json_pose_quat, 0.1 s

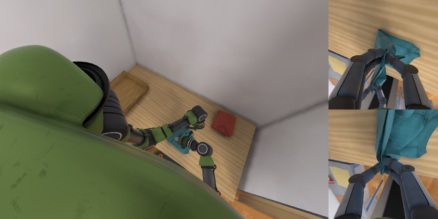R 275 37 166, 4 34 -94, 7 -94 -34, 0, tips 0 -8 145, 12 4 147, -12 4 146. L 414 25 163, -8 34 -94, 7 -94 -35, 0, tips 0 9 146, 12 -6 147, -12 -7 148. Base. Camera 85 34 991, 38 25 -89, 55 -84 0
{"right": {"position": [0.275, 0.037, 0.166], "rotation": [0.173, -0.984, -0.034, -0.024], "gripper": 0.000, "thumb": [0.000, -0.008, 0.145], "index": [0.012, 0.004, 0.147], "middle": [-0.012, 0.004, 0.146]}, "left": {"position": [0.414, 0.025, 0.163], "rotation": [0.174, -0.983, -0.042, 0.035], "gripper": 0.000, "thumb": [0.000, 0.009, 0.146], "index": [0.012, -0.006, 0.147], "middle": [-0.012, -0.007, 0.148]}, "base": [0.000, 0.000, 0.000]}

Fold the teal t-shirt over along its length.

{"right": {"position": [0.272, 0.015, 0.148], "rotation": [0.223, -0.974, -0.032, -0.023], "thumb": [0.000, 0.015, 0.132], "index": [0.012, -0.016, 0.137], "middle": [-0.012, -0.013, 0.138]}, "left": {"position": [0.413, 0.002, 0.146], "rotation": [0.222, -0.974, -0.043, 0.033], "thumb": [0.000, -0.016, 0.132], "index": [0.012, 0.013, 0.137], "middle": [-0.012, 0.014, 0.137]}}
